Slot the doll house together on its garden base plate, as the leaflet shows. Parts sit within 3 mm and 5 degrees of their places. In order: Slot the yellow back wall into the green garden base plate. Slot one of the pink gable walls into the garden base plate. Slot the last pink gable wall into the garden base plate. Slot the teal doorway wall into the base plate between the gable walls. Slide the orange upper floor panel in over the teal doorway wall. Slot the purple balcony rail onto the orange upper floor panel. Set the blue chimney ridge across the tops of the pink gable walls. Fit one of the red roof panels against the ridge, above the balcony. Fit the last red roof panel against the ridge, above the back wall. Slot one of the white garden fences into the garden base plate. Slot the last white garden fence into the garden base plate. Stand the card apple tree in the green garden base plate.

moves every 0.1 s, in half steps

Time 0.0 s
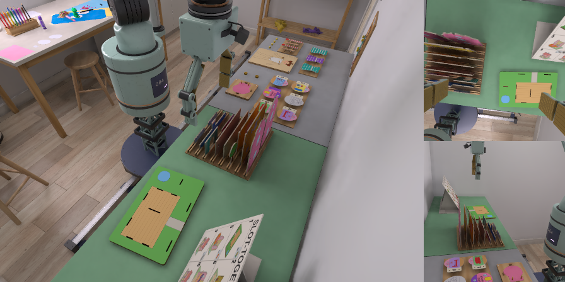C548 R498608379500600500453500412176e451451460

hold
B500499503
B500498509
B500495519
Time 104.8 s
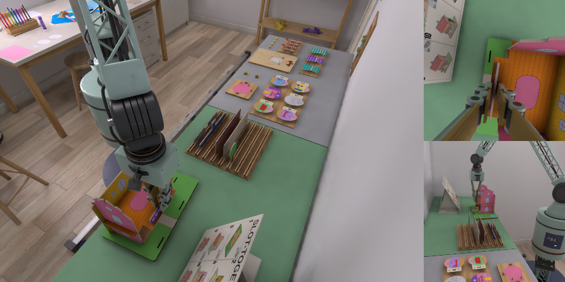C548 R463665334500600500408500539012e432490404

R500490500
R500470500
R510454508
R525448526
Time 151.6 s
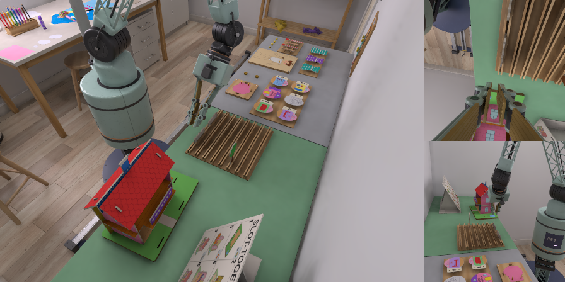C548 R485664423465581454586508450013e476482471

R532558555479494496500
R521550539485494495500
R511540514493496495500
R500526498497498496500
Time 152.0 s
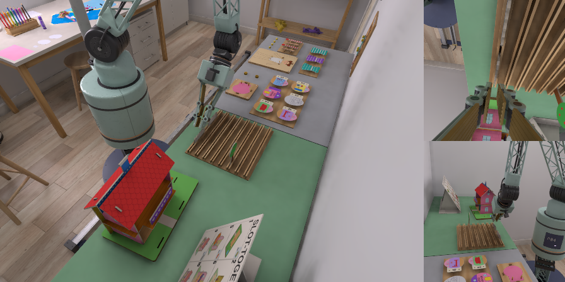C548 R489674429469576443588500452013e494493481

R499516496
R500508500
hold
hold
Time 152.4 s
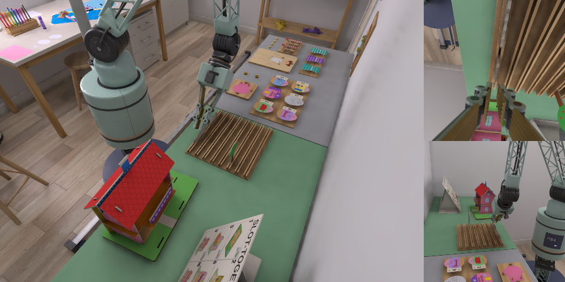C548 R489675429469576443588500453013e496494480

hold
R500500498
hold
hold
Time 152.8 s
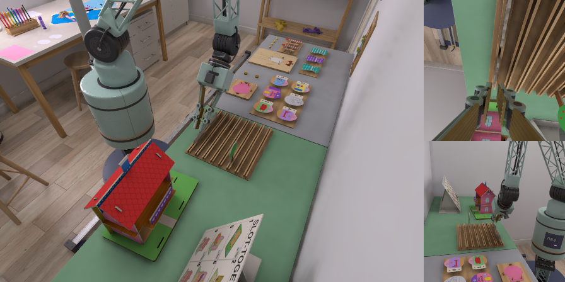C548 R489675429470577443588500453013e495494480

hold
R500520500
R500540500
R500552500
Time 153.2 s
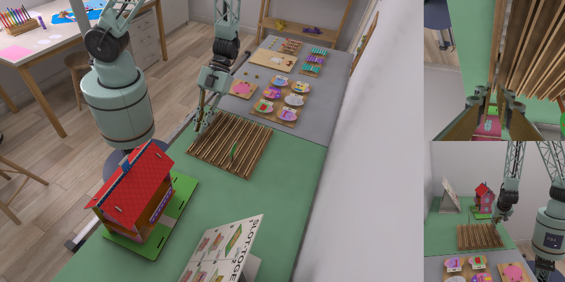C548 R489681429469577443588500452013e499497479

R500544500
R500528502
hold
hold
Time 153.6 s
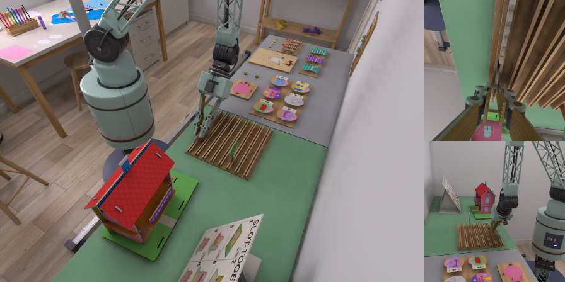C548 R489686429469576443588500452013e505503479

hold
hold
R500500500500500500487
hold
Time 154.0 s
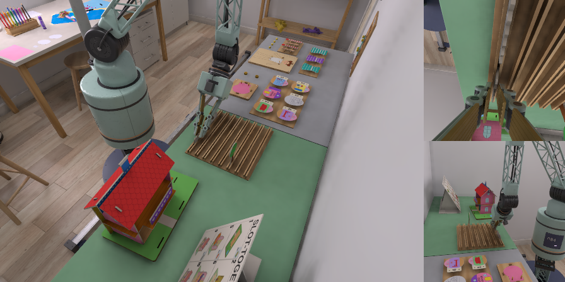C548 R489686429469577443588500453012e505503479

hold
hold
hold
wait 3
R500480500
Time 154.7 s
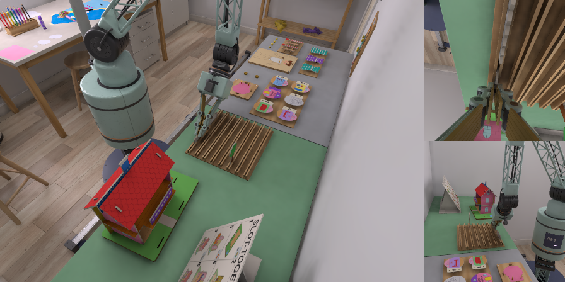C548 R489686429469577443588500453003e505503479

R500460498
R498446500500502500500
R499446496500504500500
R500452486496514499500
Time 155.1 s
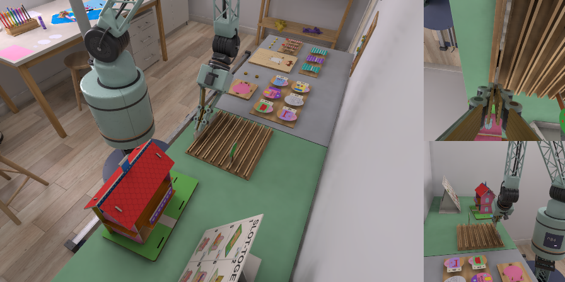C548 R489676429469577444588500452003e495494479

R499462472491524495500
R499470460487536494500
R498468452483546493500
R498468440480558491500
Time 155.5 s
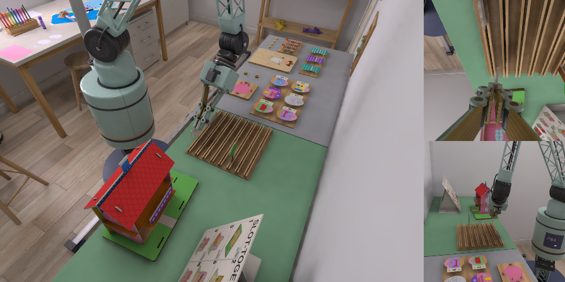C548 R489668422460575447573492433003e491491473

R498468429478566492500
R498472419478570492500
R497476415478572492500
R496480409481570493500
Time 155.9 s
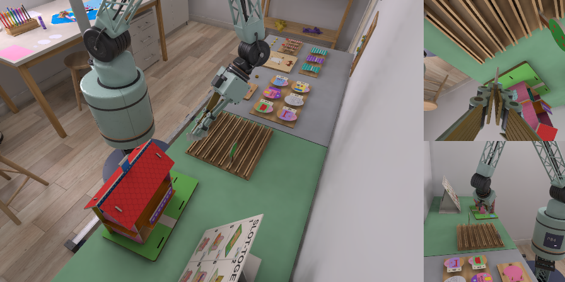C548 R488662406442573463531477408003e489494457

R498482407483570495500
R497486403483568497500
R497490399485568497500
R494494397487568496500
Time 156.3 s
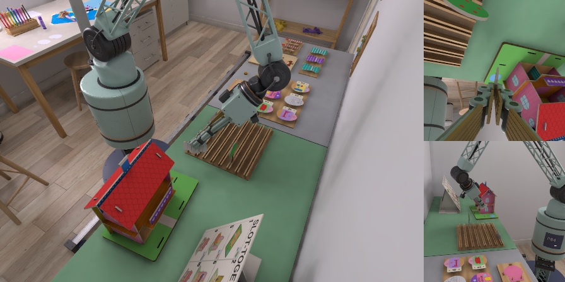C548 R488659387432573488482468407003e487502434

R494498397489568496500
R494502395491568495500
R492506396493568495500
R488512397495568495500
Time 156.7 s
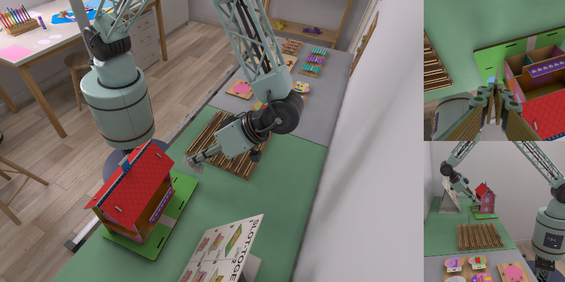C548 R487658366436575519439465429003e480513410

R486514399497568494500
R486520399501568492500
R485522401500570490500
R481526404502572487500
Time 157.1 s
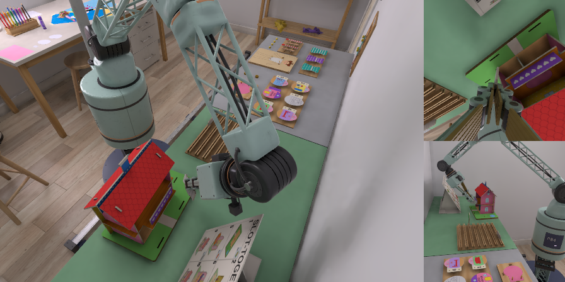C548 R485661345456577546411469467003e468526386

R478528408503572485500
R475532413505572483500
R471534418507570481500
R466536425506562479500
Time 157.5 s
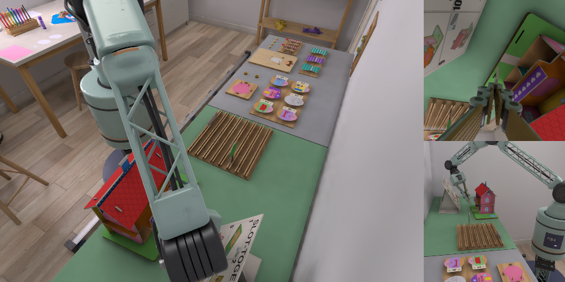C548 R480666327491578562403479513003e448538366

R460538432505552481500
R443544443502536486500
R431546451501522492500
R432540471
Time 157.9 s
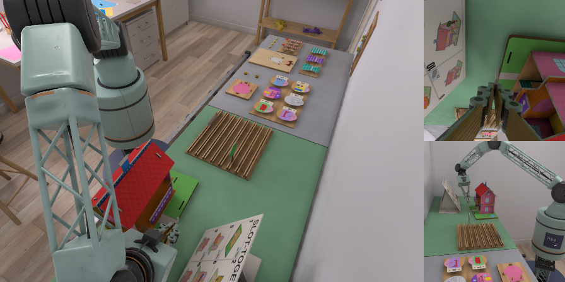C548 R470674315517575564408488538003e430546356

R444530492
R466522504
R485518505
R498514502
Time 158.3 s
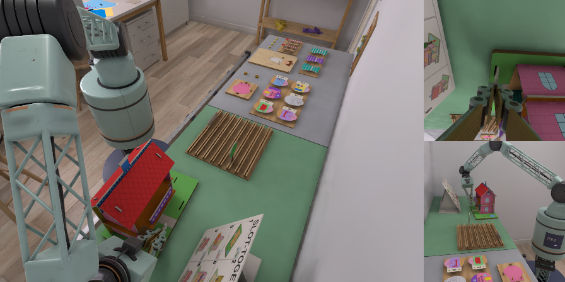C548 R462680314518575564409489540003e425547354

R500508500
hold
hold
hold
hold
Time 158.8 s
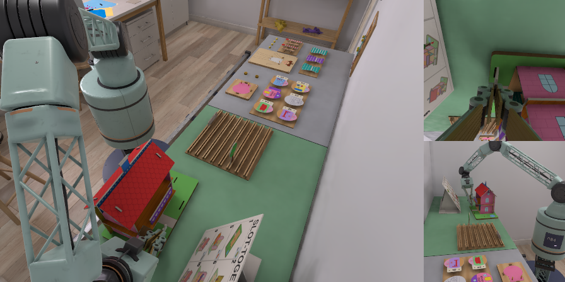C548 R462681314517575563409488539003e425548353

hold
R500508502
R500516502498500500500
R500518502
R500512500
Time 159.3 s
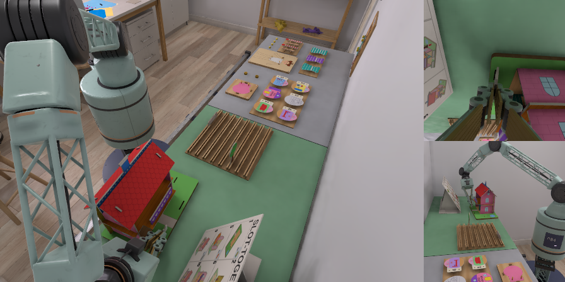C548 R462683314517576563409488539003e426548353

R502508498
R502506500
R502502500
R504502499
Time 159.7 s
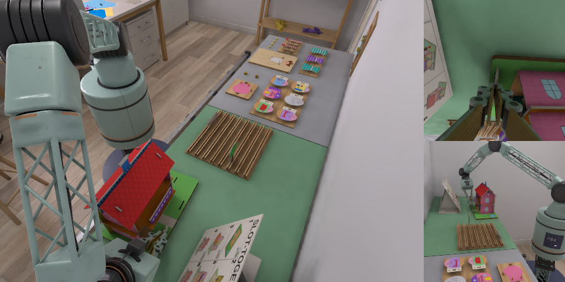C548 R462684314517576563409488539003e426549353

R506502497
R506502497
R504502499497500496500
R500502500496500490500
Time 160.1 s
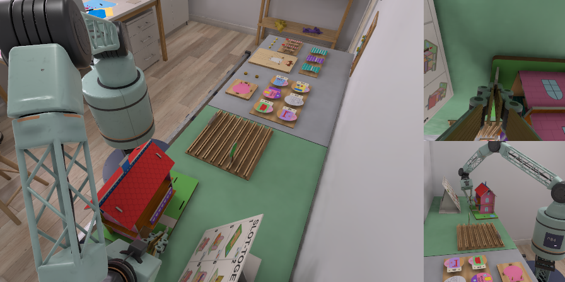C548 R463685314517576563409488539003e426550353

R496502503494500489500
R494502503496500487500
R494502501496500489500
R492502499496500490500
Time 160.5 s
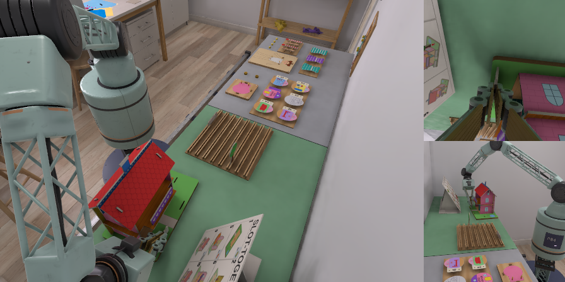C548 R462685314524576560408498539003e422546353

R494504501
R496506503
R498508502
R498508502
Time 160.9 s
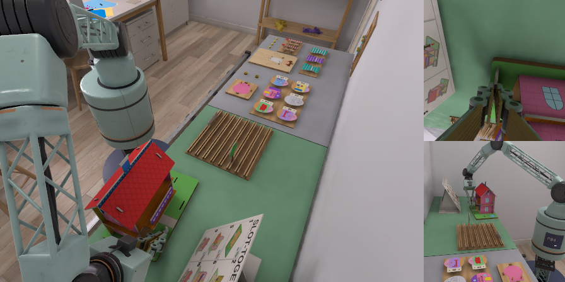C548 R461686314526577559408501539003e421546354

hold
hold
R500500500500500500500
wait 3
R500500500500500500510
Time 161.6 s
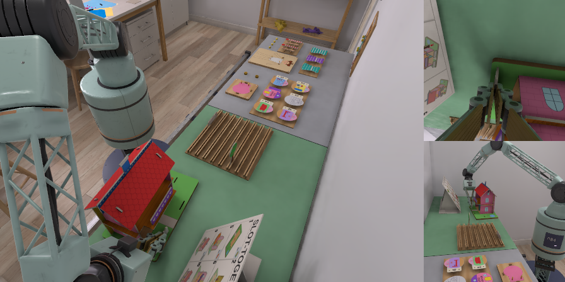C548 R461686314526576559408501539003e421546353

R500500500500500500507
hold
hold
hold
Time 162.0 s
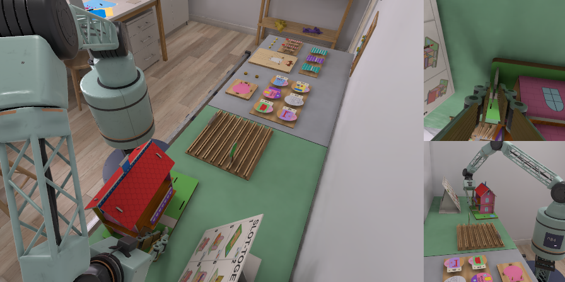C548 R461686314526576559408501539016e421546353

R497486494500500502500
R494470489
R498462478
R507466468
